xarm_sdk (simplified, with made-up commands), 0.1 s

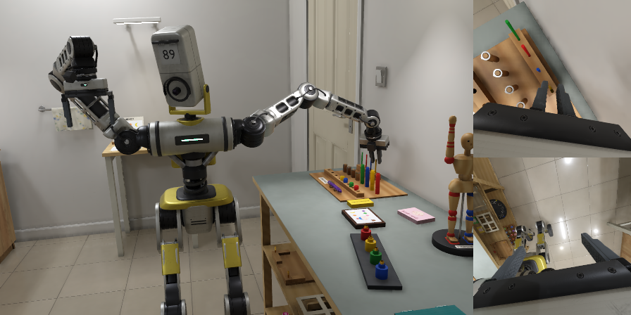R 282 -289 398, 0 0 -100, 0 -100 0, 110. L -107 787 93, -27 26 -93, 70 72 0, 18. Base. Camera 1483 -9 559, -96 11 -24, 13 99 -5
right.set_servo_cartesian([282.0, -288.8, 397.6, 180.0, -0.1, -0.1])
right.set_gripper_position(850)
left.set_servo_cartesian([-106.8, 787.1, 92.6, 180.0, -21.9, 135.7])
left.set_gripper_position(141)
base.move(0.0, 0.0, 0.0)

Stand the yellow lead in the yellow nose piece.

left.set_servo_cartesian([-106.8, 787.0, 92.8, 180.0, -21.9, 135.2])
left.set_gripper_position(2)
base.move(0.2, 0.0, 0.0)
